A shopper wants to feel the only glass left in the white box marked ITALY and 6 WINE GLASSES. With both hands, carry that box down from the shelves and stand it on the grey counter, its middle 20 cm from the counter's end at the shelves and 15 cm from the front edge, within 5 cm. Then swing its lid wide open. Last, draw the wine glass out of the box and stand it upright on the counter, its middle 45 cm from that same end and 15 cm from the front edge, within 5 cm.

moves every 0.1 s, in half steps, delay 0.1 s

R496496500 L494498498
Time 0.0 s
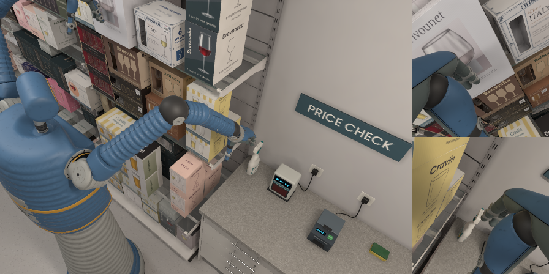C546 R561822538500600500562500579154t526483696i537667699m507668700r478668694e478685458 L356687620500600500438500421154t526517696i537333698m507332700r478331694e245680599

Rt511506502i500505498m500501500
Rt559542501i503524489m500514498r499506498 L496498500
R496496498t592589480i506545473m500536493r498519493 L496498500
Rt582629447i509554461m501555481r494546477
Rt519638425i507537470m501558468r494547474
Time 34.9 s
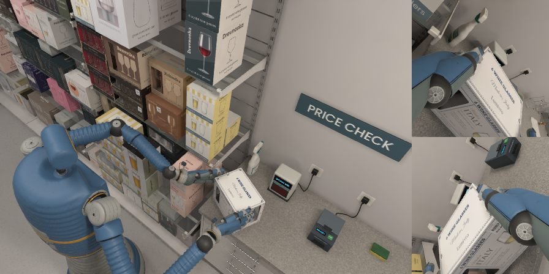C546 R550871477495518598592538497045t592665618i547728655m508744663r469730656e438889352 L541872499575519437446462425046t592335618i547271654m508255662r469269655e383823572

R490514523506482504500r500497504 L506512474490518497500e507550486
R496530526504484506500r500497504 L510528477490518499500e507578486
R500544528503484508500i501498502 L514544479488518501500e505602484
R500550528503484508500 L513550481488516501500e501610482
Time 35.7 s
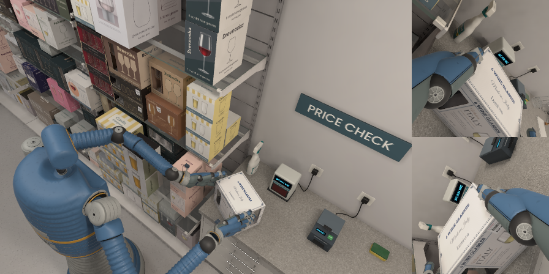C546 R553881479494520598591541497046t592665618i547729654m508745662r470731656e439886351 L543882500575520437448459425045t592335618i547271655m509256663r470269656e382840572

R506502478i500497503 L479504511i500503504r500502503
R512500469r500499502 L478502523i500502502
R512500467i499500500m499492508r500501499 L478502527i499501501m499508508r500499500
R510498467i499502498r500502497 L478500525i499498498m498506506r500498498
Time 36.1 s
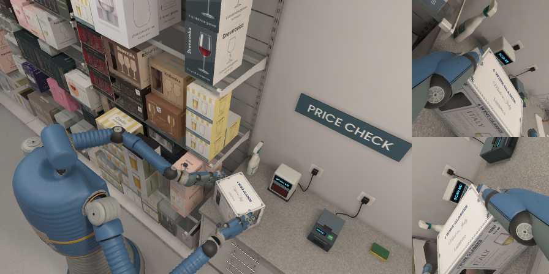C546 R554882474490519598591541501041t592665618i548726657m509738670r470729658e440885351 L541882503573518434445459428041t592335618i547275658m510261669r470271658e379841577

R502498466m498496503r500502497e503510510 L475496512i500497496m498504504r500498497
R494494466i500502498m499497502e497512508 L472490502i500497497m498503503
R486494469i500501499m500509491 L467484492m499501502r500500499
R480496474 L457476483m499499500r500501500
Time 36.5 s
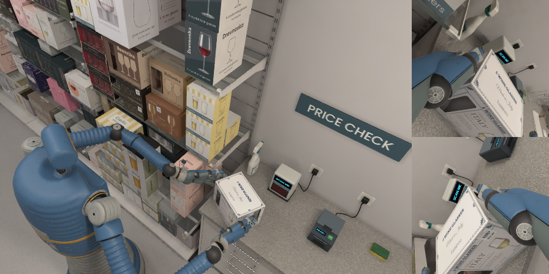C546 R555882469488518598591542504039t592665618i547729654m508733674r469731655e438887351 L537882505571516431442457430041t592335618i547271654m508266674r470273661e376841582

R473496478m500510491 L440466472m500492492r500501501
R464496477m500504496 L422458464r499494492
R444496470 L405450457m501493492e482488531
R425496461e436486465 L395444454m500496495r499492490e477486536
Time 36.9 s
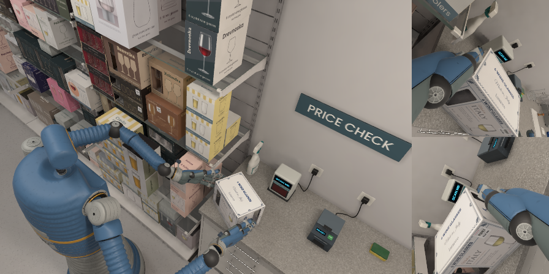C546 R551882465488518598591542503045t592665618i547729654m508744663r469731655e432888349 L528877501571516432443457430044t592335618i547271655m507258667r470276664e373839588

R405496449e415488462 L390438462498506498500
R396498446504500500500e400494465 L390438474498510498500
R397504451510502499500e388498470 L394442494498512498500
R405510461516504497500e388474462 L399444511498514500500
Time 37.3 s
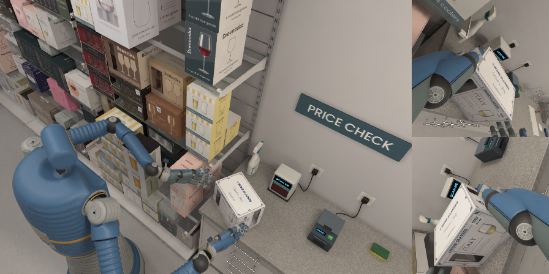C546 R537882457490517598591542502046t592665618i547729654m508745663r470731655e414886342 L510868495571516431442457430046t592335618i547271655m507255663r470274662e367836596

R424516472522506496500e405434449 L402444527500516500500
R443520482527510494500e434406445 L403444539500516500500
R461520489526510496500e459410453 L413452540500516500500
R475520490522512498500e478428466 L429460533500514500500
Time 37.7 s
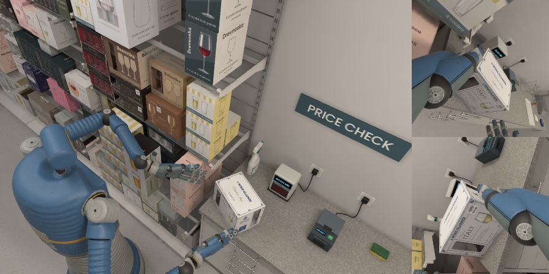C546 R525884453494506600593537503046t592665618i547729654m508745663r470731655e399874334 L494859499567516427438457434046t592335618i547271655m507255663r470274662e356829608

R480516493518512499500e492446477 L444468526500512500500
R482516495516510499500e497456482 L450472523500510500500
R480514495516510499500e501464486 L452472523500508498500
R480514497516508497500e503474490 L452472523500508498500
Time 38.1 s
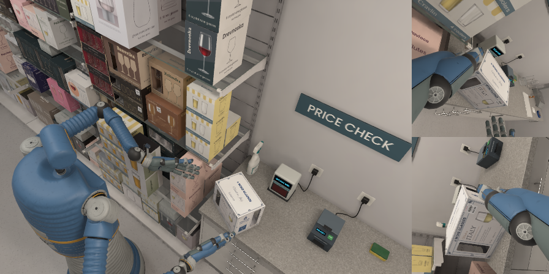C546 R522886452501494600594535501046t592665618i547729654m508745663r470731655e396867331 L485855503562516423435457438046t592335618i547271655m507255663r470274662e348824615

R480512497514508497500e505480492 L454474523500508500500
R482512499514508497500e507482492 L456474523500506500500
R482512499514508499500e508486495 L459476519500506500500
R482512499514508499500e510490497 L459476519500506500500
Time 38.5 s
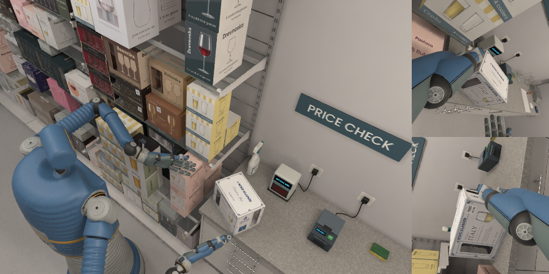C546 R519888452505486599594533500046t592665618i547729654m508745663r470731655e395865330 L477851507560516421433457440046t592335618i547271655m507255663r470274662e341820619

R482512499514508497500e510496499 L457474519500508500500
R480514501518510497500e512502501 L448470524500508500500
R476516500522512496500e512508503 L438464532500510500500
R472518502528514496500e514520507 L427458537500510498500
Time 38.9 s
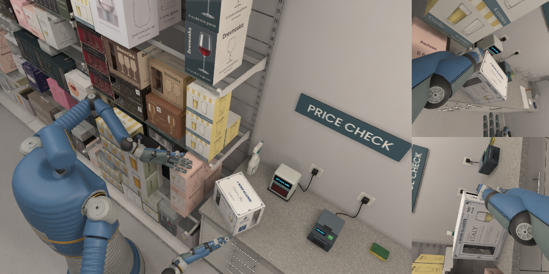C546 R517890452510477597595531498046t592665618i547729654m508745663r470731655e394865330 L470847510557516419431457442046t592335618i547271655m507255663r470274662e333815624

R471518508534514498500e515534513 L419456540500512498500
R471516516540512503500e523544518 L417454540500512500500
R476510528543506511500e543538517 L427460533502512500500
R481502539545500517500e565522511 L444468526
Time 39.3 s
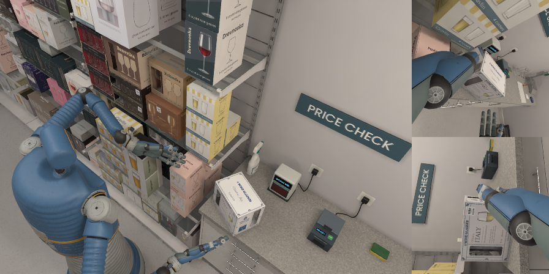C546 R513892453518459589595531496046t592665618i547729654m508745663r470731655e395872333 L457840517553515416427457446046t592335618i547271655m507255663r470274662e318806629

R487496547542494523500e588502506 L465480516502506500500
R488492551542490525500e606492508
R490488553542488525500e612488508
R490486553542488525500e615488514
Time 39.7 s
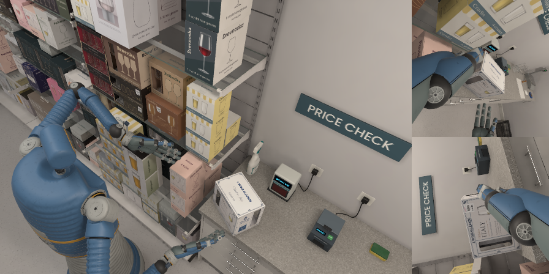C546 R511891460523440577590543506046t592665618i547729654m508745663r470731655e409873334 L452837519551516415426457448046t592335618i547271655m507255663r470274662e312802630

R490486549538490523500e609492518
R489486545535490521500e599496523
R491488535527492516500e571504521
R492490528519492511500e545508517
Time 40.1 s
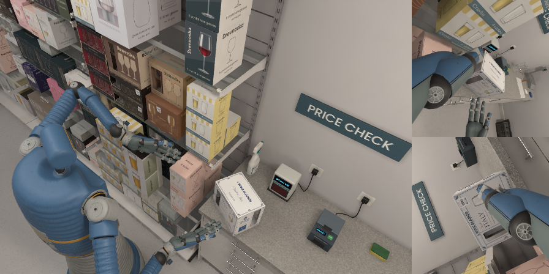C546 R510889467529428563583551521046t592665618i547729654m508745663r470731655e423873337 L452837519550516415426457448046t592335618i547271655m507255663r470274662e312802630

R495492516512494507500e523508512 L496496498
R495494508e514504507
Re510500503
hold
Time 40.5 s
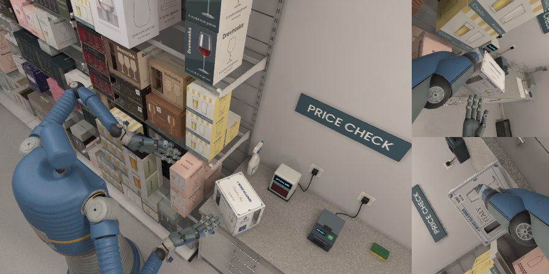C546 R510888469530424558580553527046t592665618i547729654m508745663r470731655e425874338 L452837519550516415426457448046t592335618i547271655m507255663r470274662e312802630

hold
hold
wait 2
R498496502 L496498504
R498498506 L495498508
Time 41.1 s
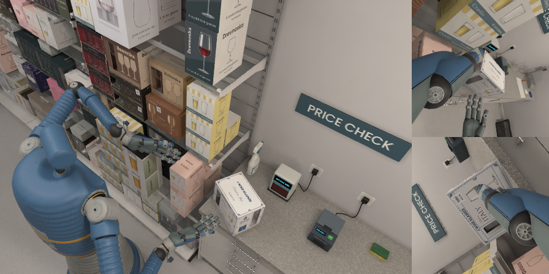C546 R510888470530425559580553527046t592665618i547729654m508745663r470731655e426874338 L452837519550516415426457448046t592335618i547271655m507255663r470274662e312802630

L495500508
L496498506
R496496502
hold
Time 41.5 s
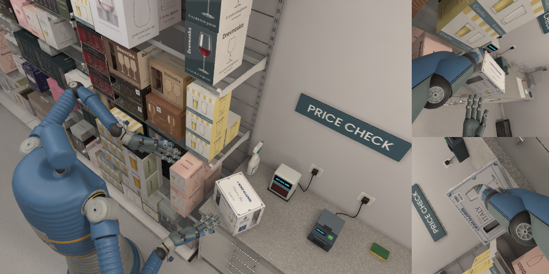C546 R510888470530425559580553527046t592665618i547729654m508745663r470731655e426875339 L452837520550516415426457448046t592335618i547271655m507255663r470274662e311802630

hold
Rt504498501i499498502m500499501
Rt526476515i493486515m499473521r500490510
Rt535432543i487469528m498399537r503433536
Rt507387569i484456534m501343493r508361514
Rt442360567i487458527m504361438r511353454
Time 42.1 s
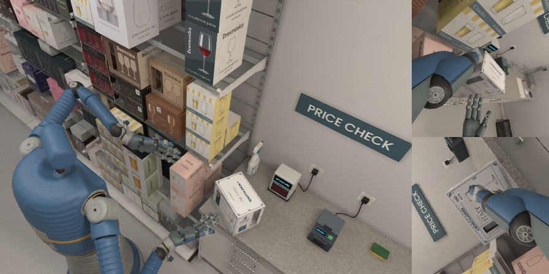C546 R510889470530425559581553527043t623625646i537708675m506679698r471691684e426875339 L452837520550516415426457448046t592335618i547271655m507255663r470274662e311802630

Rt409382538i492473514m504427428r509406420
Rt427434513i497481508r504469440
Rt460470496m501496489r501495480
Rt486487496m500500492r500499491 L498498500
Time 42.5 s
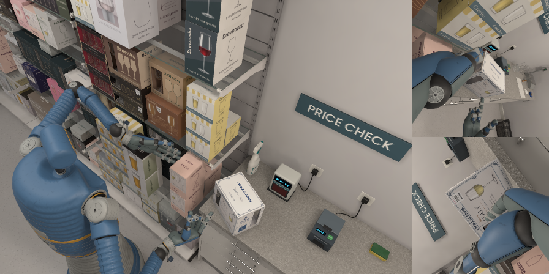C546 R510888470530425559580553527101t538493700i527669697m510570626r481565613e426875339 L452837520550516415426457448046t592335618i547271655m507255663r470274662e311802630

R498496500t496491497m499498493r500499494
Rm499498493r500499494
Rm499499494r500500494
Rm500499494r500500494
